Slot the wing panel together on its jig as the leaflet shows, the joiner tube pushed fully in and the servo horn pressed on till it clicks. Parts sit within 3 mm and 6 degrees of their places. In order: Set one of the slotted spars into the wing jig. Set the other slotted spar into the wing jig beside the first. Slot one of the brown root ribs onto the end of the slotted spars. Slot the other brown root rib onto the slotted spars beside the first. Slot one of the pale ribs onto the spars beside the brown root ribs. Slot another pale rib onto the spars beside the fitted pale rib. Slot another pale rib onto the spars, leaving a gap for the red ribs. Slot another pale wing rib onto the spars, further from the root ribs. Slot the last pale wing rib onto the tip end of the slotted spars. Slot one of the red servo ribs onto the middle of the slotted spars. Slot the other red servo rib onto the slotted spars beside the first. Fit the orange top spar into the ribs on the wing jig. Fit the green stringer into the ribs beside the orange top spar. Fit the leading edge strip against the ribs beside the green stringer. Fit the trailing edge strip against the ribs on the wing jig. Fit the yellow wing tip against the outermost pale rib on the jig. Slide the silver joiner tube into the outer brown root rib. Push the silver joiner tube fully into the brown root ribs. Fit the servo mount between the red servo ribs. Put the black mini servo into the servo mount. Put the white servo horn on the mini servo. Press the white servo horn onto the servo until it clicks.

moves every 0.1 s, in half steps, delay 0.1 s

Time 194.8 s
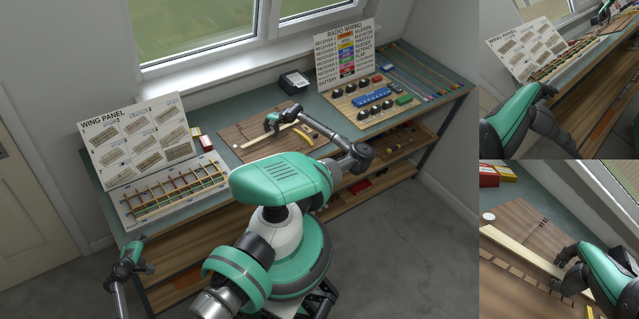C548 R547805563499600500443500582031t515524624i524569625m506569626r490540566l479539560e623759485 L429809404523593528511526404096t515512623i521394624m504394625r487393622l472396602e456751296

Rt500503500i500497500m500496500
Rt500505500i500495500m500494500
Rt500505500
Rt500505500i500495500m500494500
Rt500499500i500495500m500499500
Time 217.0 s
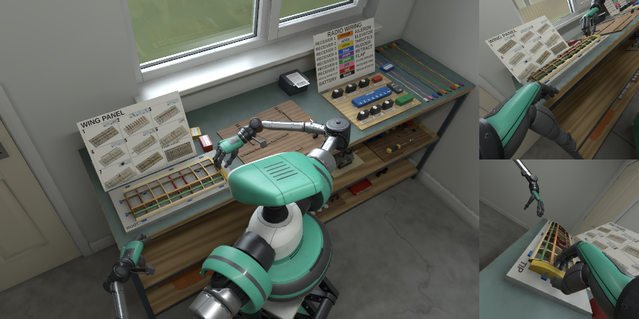C548 R492798504470592474419462456020t515529625i524564625m506564625r490539565l479539559e603748506 L429809404523593528511526404096t515512623i521394624m504394625r487393622l472396602e455750296

R520470516501518498500r500501501
R535472527501528498500
R544480533501534496500
R547490534499538496500
R547496536499538496500
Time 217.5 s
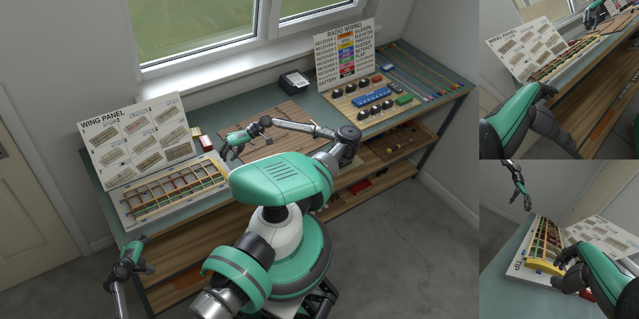C548 R501792511468593483409464478020t515529625i524564625m506564625r490540566l479539559e615752496 L429809404523593528511526404096t515512623i521394624m504394625r487393622l472396602e455750296

R547498536500538494500
R547498536500538494500e536510451
R547498536501540496500
R547498536501538496500
R547500534500538494500
